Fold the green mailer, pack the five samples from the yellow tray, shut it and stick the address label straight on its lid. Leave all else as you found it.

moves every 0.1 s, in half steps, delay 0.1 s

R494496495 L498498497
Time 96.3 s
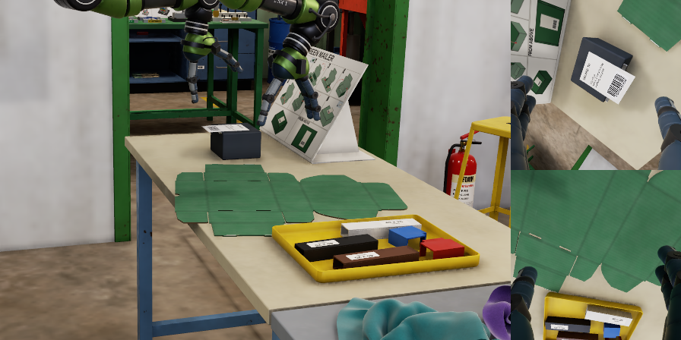C515 R520598717500600500581500559126t500425646i512574647m488574647e471512676 L475595808539588528429548448126t500575645i512426647m488426647e395533750

hold
hold
hold
L497498500
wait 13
R498498497502504499500t500501500i500499500m500499500 L496496498499496498500t500499500i500501500m500501500
R508510494506522488500t500509500i500491500m500491500 L485492494496478491500t500491500i500509500m500509500
R514518489513544478500t500512500i500488500m500488500 L473486490490458483500t500488500i500512500m500512500
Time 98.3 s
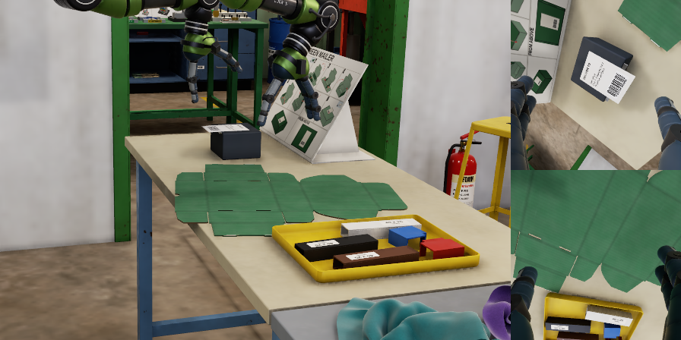C515 R520598718500600500581500558126t500426646i512573647m488573647e471511676 L475595809539588528430548447126t500574646i512427647m488427647e395533751

R514524482518560474500t500511499i500489499m500489499 L462486486483442478500t500489500i500511500m500511500
R512518479521566474500t500510499i500490499m500490499 L461482484479438476500t500489500i500511500m500511500
R506512475522570479500t500511500i500489500m500489500 L457482480476436478500t500489500i500511500m500511500
R500506473522570483500t500512500i500488500m500488500 L456482475472438479500t500489500i500511500m500511500
R490496467523570488500t500512500i500488499m500488499 L454482469468438481500t500489500i500511500m500511500
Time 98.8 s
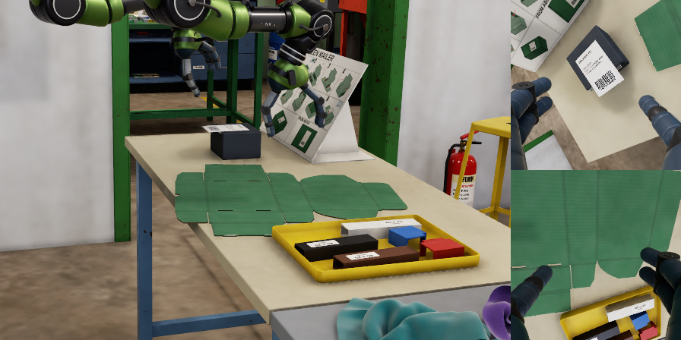C515 R524602714522597509597477509088t500447646i512552647m488552647e459535660 L466591805539586534473545415088t500553646i512448647m488448647e383543746

R478486464524570492500t500512495i500488494m500488494 L451478462465440484500t500489497i500511496m500511496
R464476459526570495500t500512489i500487488m500487488 L448474454461442484500t500489492i500511491m500511491
R450466457528570501500t500513485i500487486m500487486 L444468445459444486500t500488486i500513485m500513485
R435456453530568507500t500511489i500489490m500489490 L441464434455448486500t500488487i500511488m500511488
R424446452533566510500t500511494i500490495m500490495 L438460427452450489500t500489492i500511493m500511493
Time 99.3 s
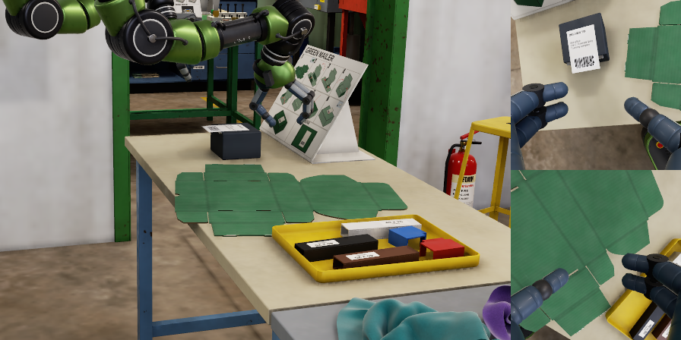C515 R516597705530594513586479453046t500467631i512530632m488530632e441549644 L455586794536590524518519404049t500534633i512468633m488468633e370550739

R411434451534564515500t500510498i500491499m500491499 L436454418448454491500t500490496i500510497m500510497
R401424454534560519500t500502498i500496499m500496499 L438450414448458494500t500491499i500506499m500506499
R393418457535554524500t500507496i500492497m500492497 L457462435462472496500i500505500m500505500
R394418462532546523500t500503499i500498499m500498499 Lt500496498i500503499m500503499
R426442475523530518500t500508498i500495499m500495499 Lt500499500i500502500m500502500
